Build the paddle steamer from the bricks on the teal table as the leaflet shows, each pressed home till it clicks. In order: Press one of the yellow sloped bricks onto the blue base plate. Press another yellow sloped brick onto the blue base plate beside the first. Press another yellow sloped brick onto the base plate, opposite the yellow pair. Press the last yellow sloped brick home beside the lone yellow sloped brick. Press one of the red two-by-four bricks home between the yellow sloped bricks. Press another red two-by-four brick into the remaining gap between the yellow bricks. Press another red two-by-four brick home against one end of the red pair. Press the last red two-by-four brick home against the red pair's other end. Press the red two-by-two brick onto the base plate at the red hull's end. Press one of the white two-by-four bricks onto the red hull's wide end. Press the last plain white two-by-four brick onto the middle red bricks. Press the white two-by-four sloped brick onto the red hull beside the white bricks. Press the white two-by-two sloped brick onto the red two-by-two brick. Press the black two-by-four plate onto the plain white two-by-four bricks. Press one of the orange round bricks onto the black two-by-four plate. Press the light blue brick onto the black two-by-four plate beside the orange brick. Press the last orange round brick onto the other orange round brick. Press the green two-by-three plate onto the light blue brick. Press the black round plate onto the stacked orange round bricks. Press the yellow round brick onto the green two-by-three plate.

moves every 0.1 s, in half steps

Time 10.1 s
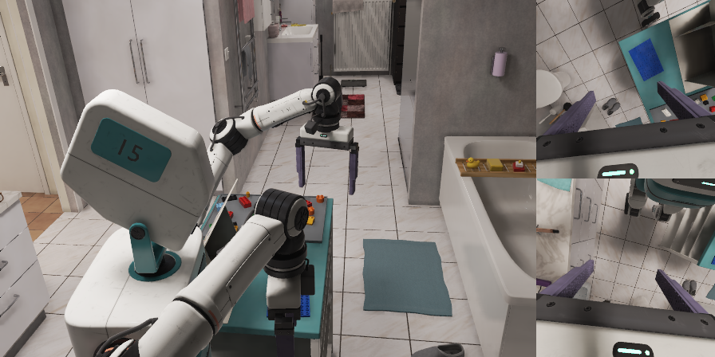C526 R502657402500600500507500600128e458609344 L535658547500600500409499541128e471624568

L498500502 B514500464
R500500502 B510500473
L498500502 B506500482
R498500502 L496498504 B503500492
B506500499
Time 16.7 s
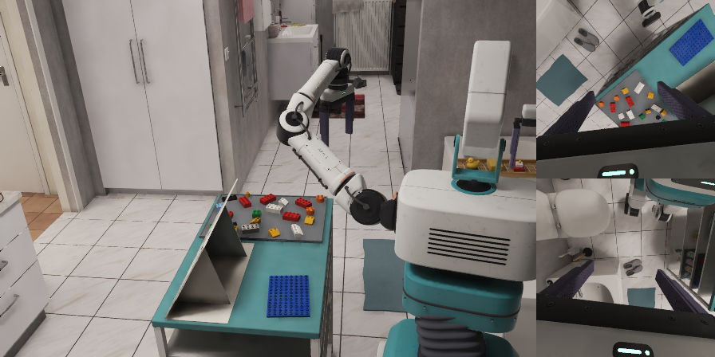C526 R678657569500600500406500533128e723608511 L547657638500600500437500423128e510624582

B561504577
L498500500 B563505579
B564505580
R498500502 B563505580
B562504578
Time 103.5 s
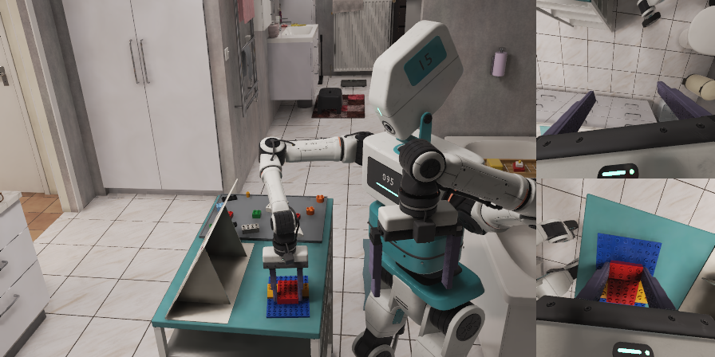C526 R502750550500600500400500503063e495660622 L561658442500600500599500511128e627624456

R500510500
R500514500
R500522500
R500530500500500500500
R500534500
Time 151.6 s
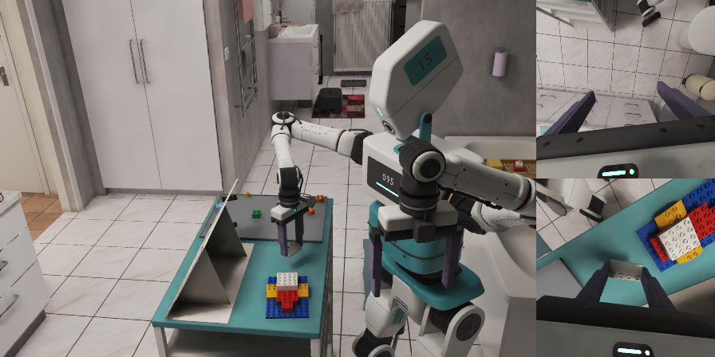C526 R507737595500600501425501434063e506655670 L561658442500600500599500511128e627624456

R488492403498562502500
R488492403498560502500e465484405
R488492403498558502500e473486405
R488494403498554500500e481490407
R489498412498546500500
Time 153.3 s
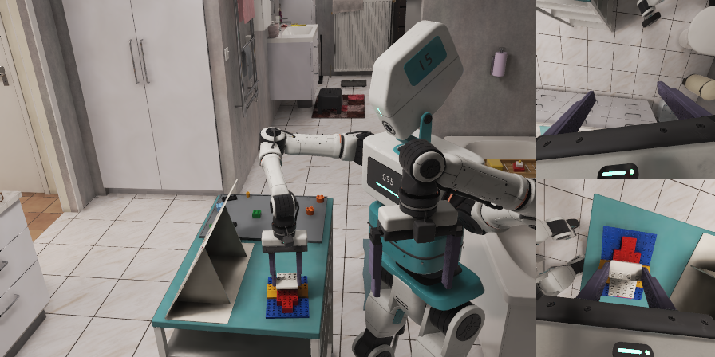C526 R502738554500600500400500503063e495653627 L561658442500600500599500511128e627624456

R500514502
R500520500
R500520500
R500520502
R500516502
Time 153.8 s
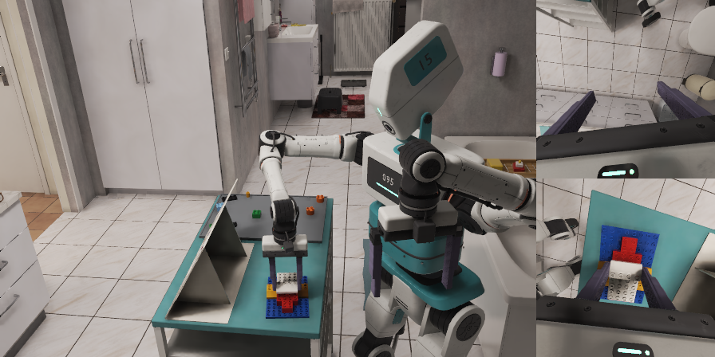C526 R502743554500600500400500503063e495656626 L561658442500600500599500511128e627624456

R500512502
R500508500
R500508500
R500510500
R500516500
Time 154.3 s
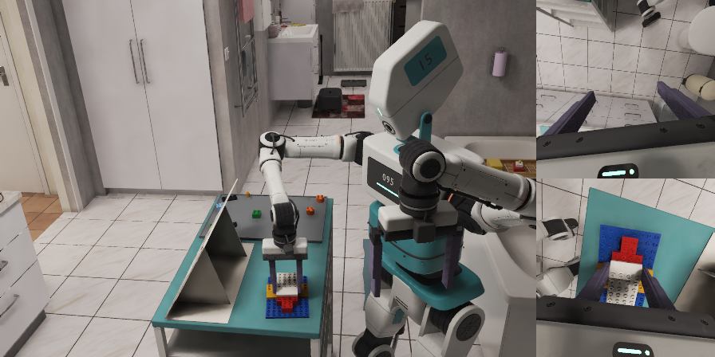C526 R502745554500600500400500503063e495657626 L562658442500600500599500511128e627624456

R500522500
R500530500
R500536500
R500532500500500498500
hold
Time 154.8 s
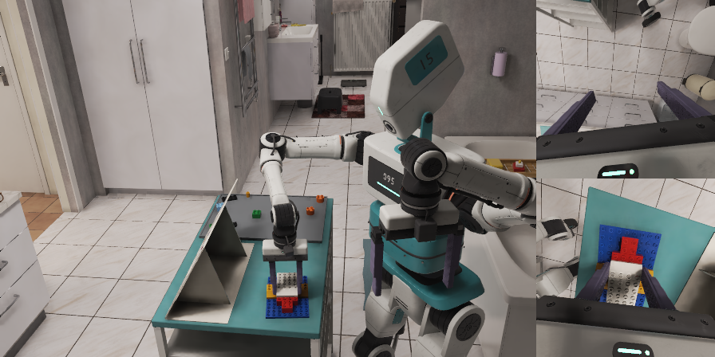C526 R502746554499600500400499503063e495658626 L562657442500600500599500511128e627624456

hold
R500518500
R500504500500500498511
R500502500
hold
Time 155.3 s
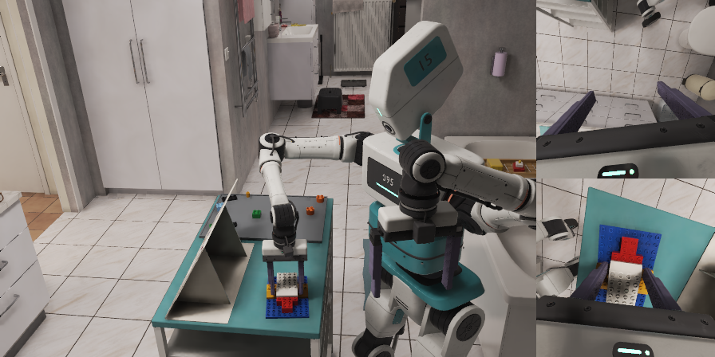C526 R502747554500600500400500503074e495658626 L561658442500600500599500511128e627624456

hold
R500496500
R500488502
R500478506
R499466516500498500500
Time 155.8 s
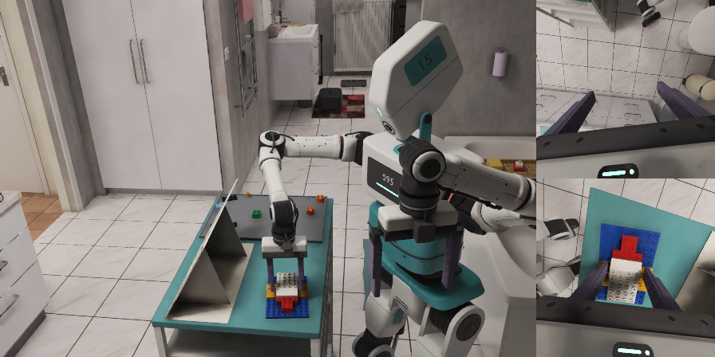C526 R502743555500600500400500503074e495657627 L561657442500600500599500511128e627624456

R501460530500494500474
R500460552500492500500e504474552
R499468574502488500500e507476572
R499480592500482500500e513488593
R500490604500480500500e520498605
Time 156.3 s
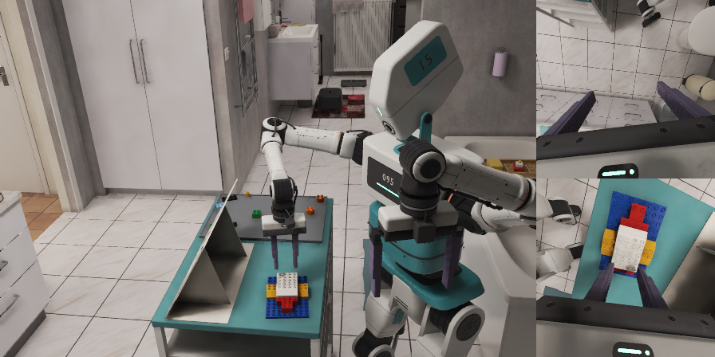C526 R502735574500600499400499491048e497651645 L561657442500600500599500511128e627624456

R500498610502478500500
R500504610502476498500
R500506608502474498500
R500506608502474500500
R498504610502472500500
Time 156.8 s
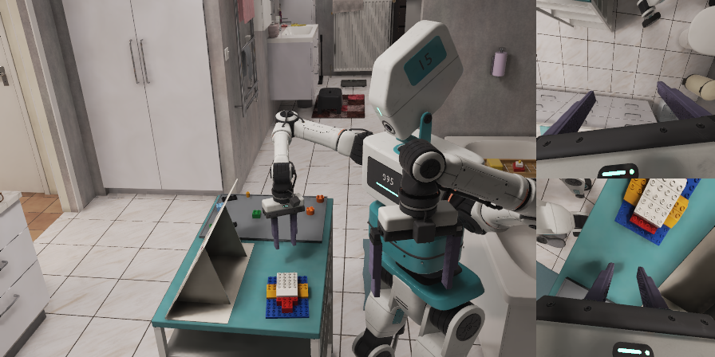C526 R502735601500600499405499470048e509656675 L561658442500600500599500511128e627624456

R498504610502472500500
R500506610502472500500
R500506608502470498500
R498506608502470500500
R498504610502470500500
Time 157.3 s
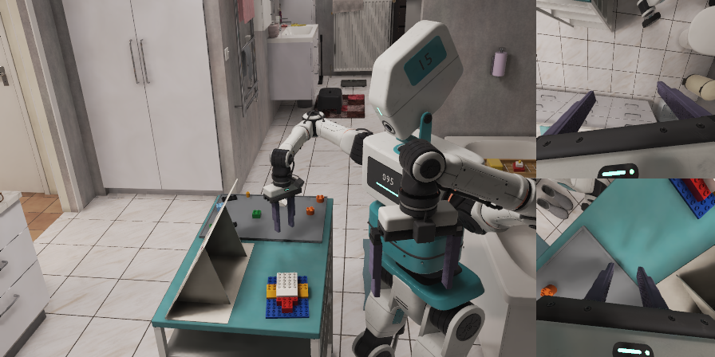C526 R502737634500600499418499443048e535665699 L561658442500600500599500511128e627624456

R498504610504470500500e600542544
R498506610504472500500
R498506608502472500500
R498504610502472500500
R498504610502474500500e570522507
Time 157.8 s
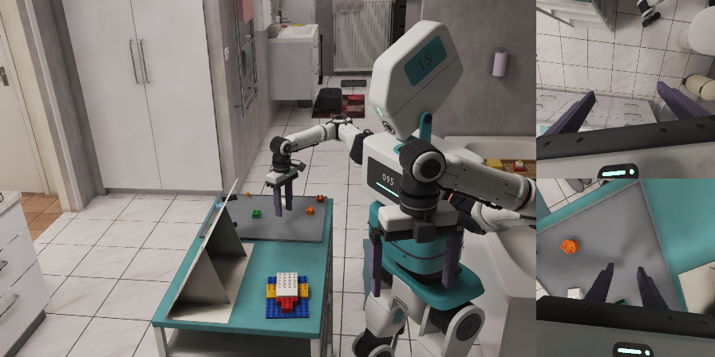C526 R502738660500600499434499425048e562674707 L562658442500600500599500511128e627624456

R498504612502474500500e560520502
R496506610502476500500e552510502
R498508608502478500500e540504499
R498508600502480500500e528502499
R499510588502484500500e518502499
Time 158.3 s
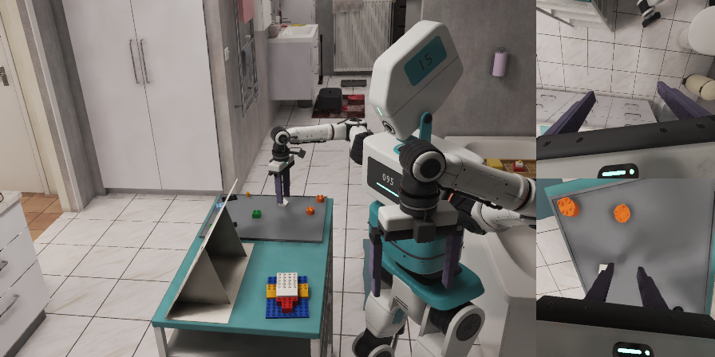C526 R502740692500600499454499411048e575678707 L562658442500600500599500511128e627624456

R497514570502488500500e514498501
R496514554502492500500e506498500
R499514534e502500500
R499512516502498500500e502500500
R500508506e502500500
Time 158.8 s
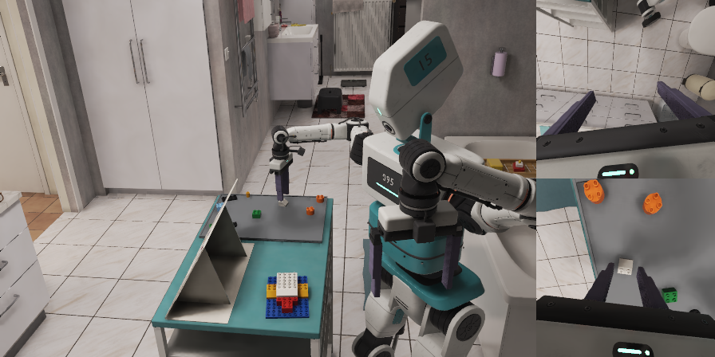C526 R502744702500600499459500409048e577678707 L561658442500600500599500511128e627624456

Re502500500
hold
hold
R500512500
R500526500
R500530500500502500500
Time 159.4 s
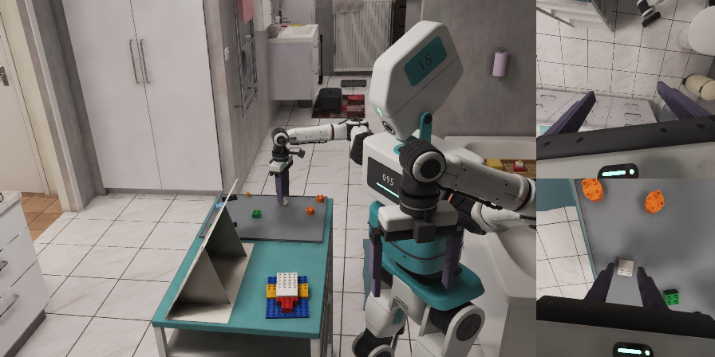C526 R502746702500600500459500409048e577678707 L562658442500600500599500511128e627624456

R500528500500502502460
R500520500500500502460
R500510500500500500460
Re498508498
hold
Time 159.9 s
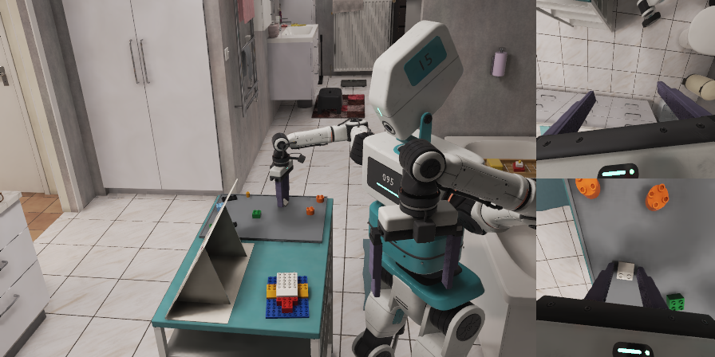C526 R502751702500600500458500409048e577679707 L561657442500600500599500511128e627624456

hold
R502500500500500500463
hold
hold
hold
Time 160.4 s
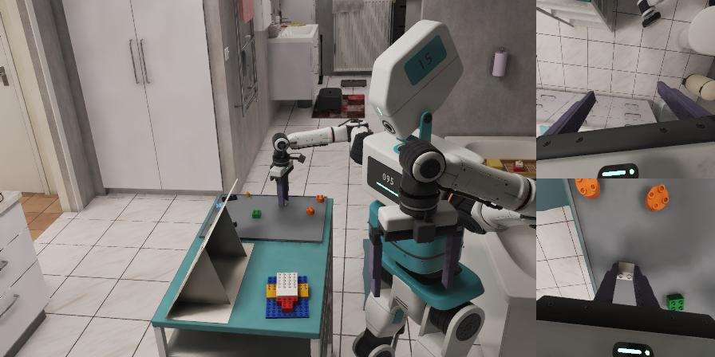C526 R502751702500600500458500409031e577679707 L562658442500600500599500511128e627624456

R500490498
R500478492
R501470478500502500500
R499468460500506500500
R500472438500510498500e488500502
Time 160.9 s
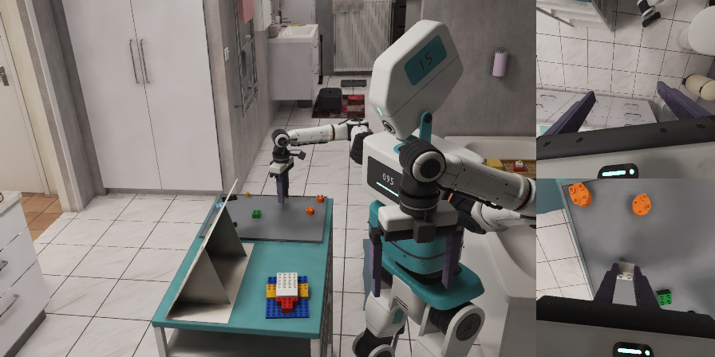C526 R502745698500600500456500410031e577678707 L562658442500600500599500511128e627624456

R499476420500512498500e480502501
R499482406500516500500e472500501
R500490396500518500500e462496501
R500494392498520500500e448492498
R500494390498522500500e440486498
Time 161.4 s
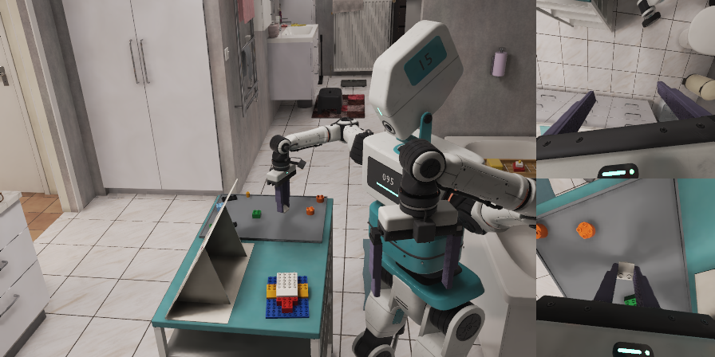C526 R502741669500600501441501419031e568677707 L561658442500600500599500511128e627624456

R502496390498524500500e430484493
R500496390498526500500e420478489
R500496390498526500500
R500496390498526500500
R500496390496526500500
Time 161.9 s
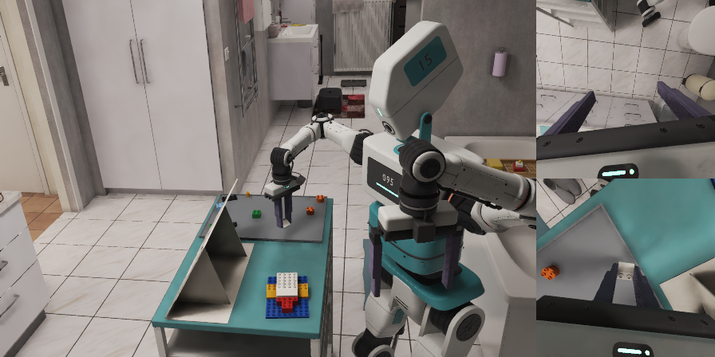C526 R502739639500600501423501436031e544669703 L561658442500600500599500511128e627624456

R500496390496528500500
R500496390498528500500
R498494390498528500500e399450418
R498494390498528500500e407454411
R496494390498528502500e417466403
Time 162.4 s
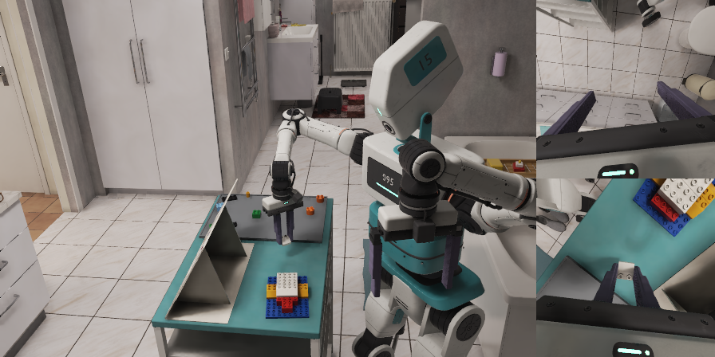C526 R502738609500600501409501458031e516657684 L561657442500600500599500511128e627624456

R498496390498528500500e428472397
R498496388498528500500e438476394
R498496388498526500500e450482394
R498496390496524502500e462488393
R498494390498524502500e470492395
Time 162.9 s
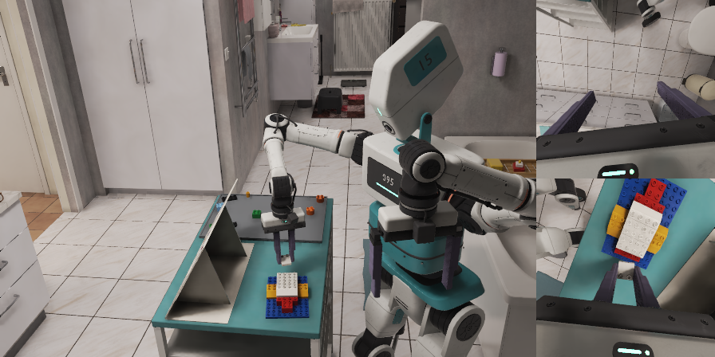C526 R502737582500600501402501479031e499651654 L561658442500600500599500511128e627624456

R498494390498522502500e478494393
R500498390498520500500e488494393
R500502392498520500500
R500506404498516502500
R499512420498512502500
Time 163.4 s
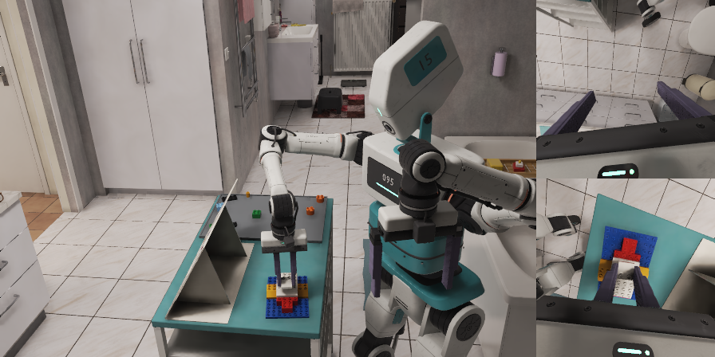C526 R502738551500600501400500499031e496651625 L561658442500600500599500511128e627624456

R498516440498510500500
R498518458498506500500
R497520476
R498516488498502502500
R500512494
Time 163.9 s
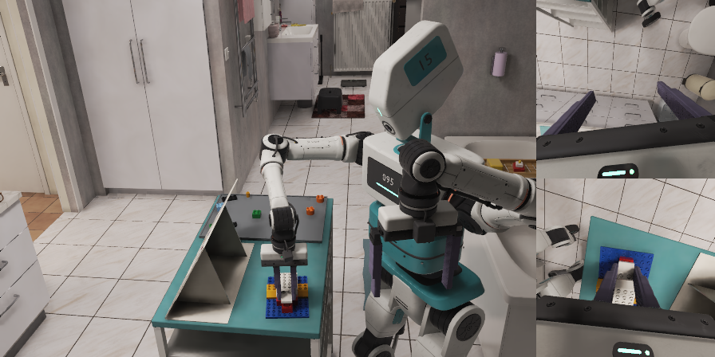C526 R501742542500600500400500504031e497655615 L561658442500600500599500511128e627624456

R500508498
hold
hold
hold
R500504500
R498508502
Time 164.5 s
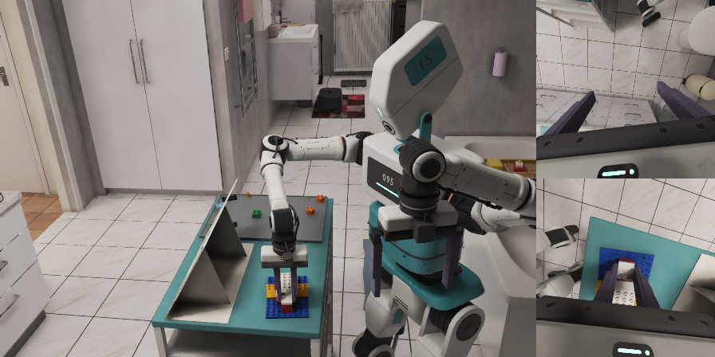C526 R501744542500600500400500503031e497655614 L562658442500600500599500511128e627624456

R498510502
R500508500
R500508500
R500510500
R500512500
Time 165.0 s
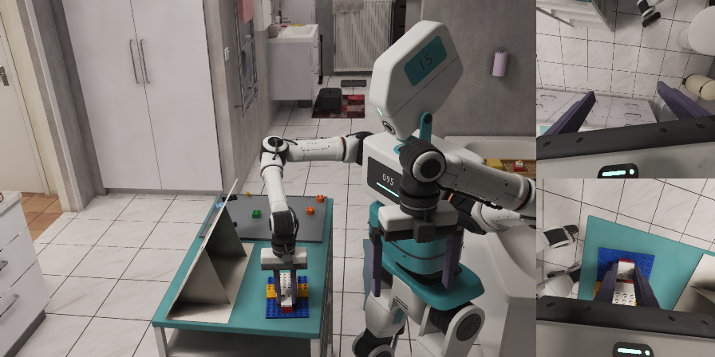C526 R501745542500600500400500503031e497656614 L562657442500600500599500511128e627624456

R502518500
R502522500
R502526500
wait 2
R500514500
R500500500
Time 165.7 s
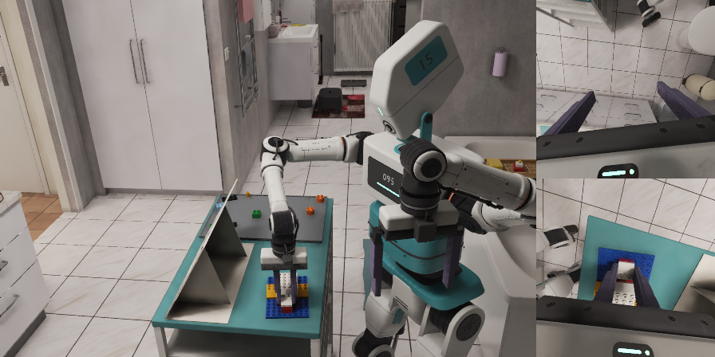C526 R501745542500600500400500503031e497657614 L562658442500600500599500511128e627624456

R500494500
R500488500
R500488500
R500492500
hold
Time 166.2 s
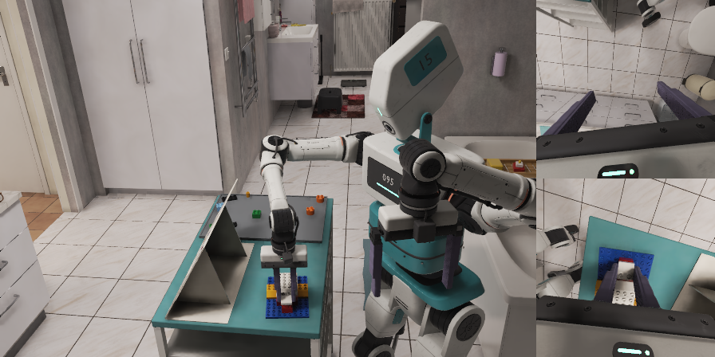C526 R501744542500600500400500503031e497656615 L562657442500600500599500511128e627624456

hold
hold
R500504500
R502508500
R502510500
R500508500
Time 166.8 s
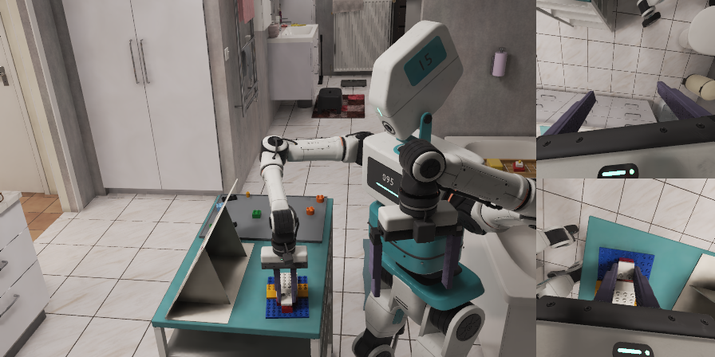C526 R501745542500600500400500503031e497656614 L561658442500600500599500511128e627624456

R500508500
R500510500
R500512500
R500516500
R500520500
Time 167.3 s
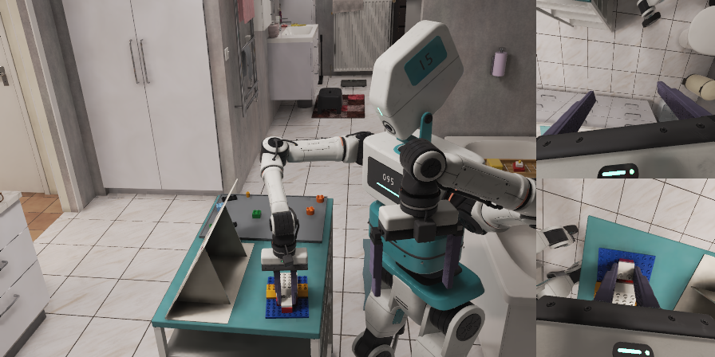C526 R501746542500600500400500504031e497657614 L562657442500600500599500511128e627624456

R500520500
hold
hold
R500510500
R500502500500500500511
R500500500
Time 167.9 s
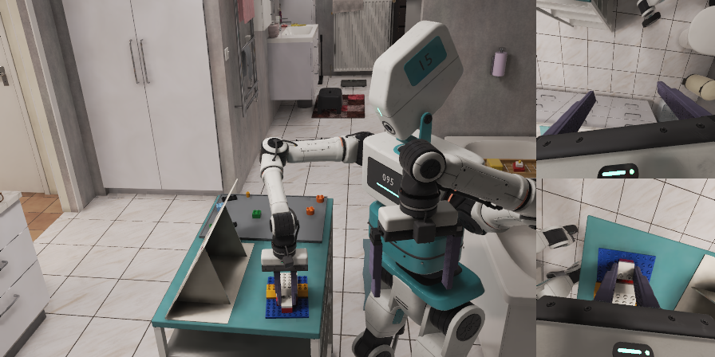C526 R501747542500600500400500503031e497657614 L561658442500600500599500511128e627624456

hold
hold
hold
hold
R500498500
R500490502
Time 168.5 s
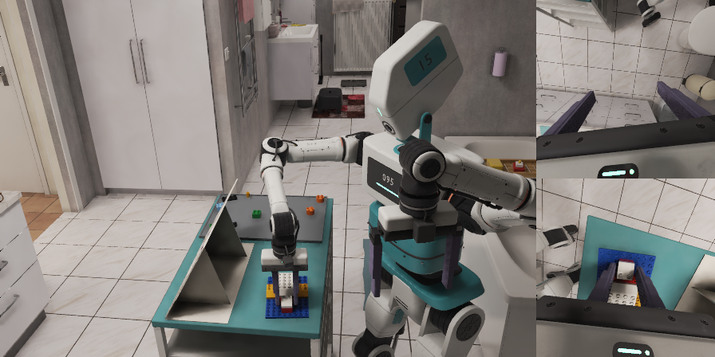C526 R501746542500600500400500503042e497657614 L561658442500600500599500511128e627624456

R500478506
R497466516
R497460530502500500532
R496460552502498498500
R495466574502496498500e498470566
